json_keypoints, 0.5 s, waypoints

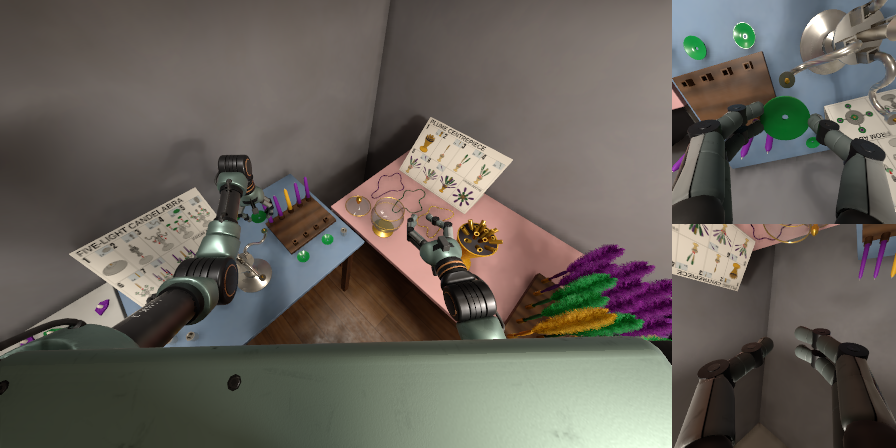R 451 -243 1176, 97 8 -25, -12 98 -17, 23, tips 0 -20 145, 12 20 147, -12 20 147. L 593 270 1010, 0 2 -100, -40 92 2, 48, tips 0 35 145, 12 -29 147, -12 -30 147. Base. Camera 123 -2 1683, 54 -1 -84, -2 -100 0
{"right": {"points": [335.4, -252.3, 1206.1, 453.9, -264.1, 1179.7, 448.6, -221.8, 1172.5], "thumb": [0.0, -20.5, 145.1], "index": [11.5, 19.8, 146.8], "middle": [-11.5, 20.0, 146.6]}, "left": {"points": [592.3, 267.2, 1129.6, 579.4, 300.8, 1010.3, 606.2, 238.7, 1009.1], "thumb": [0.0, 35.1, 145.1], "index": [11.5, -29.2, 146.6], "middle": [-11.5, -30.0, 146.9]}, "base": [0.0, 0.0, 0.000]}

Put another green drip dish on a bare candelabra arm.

{"right": {"points": [335.2, -252.3, 1206.1, 453.7, -264.5, 1179.8, 448.4, -221.6, 1172.5], "thumb": [0.0, -21.2, 145.0], "middle": [-11.5, 19.9, 146.5]}, "left": {"points": [559.0, 254.2, 1116.2, 549.5, 281.0, 996.7, 570.5, 232.4, 995.8], "thumb": [0.0, 21.1, 142.4], "index": [11.5, -19.5, 144.7], "middle": [-11.5, -19.0, 144.8]}, "base": [-0.1, -0.1, 0.001]}
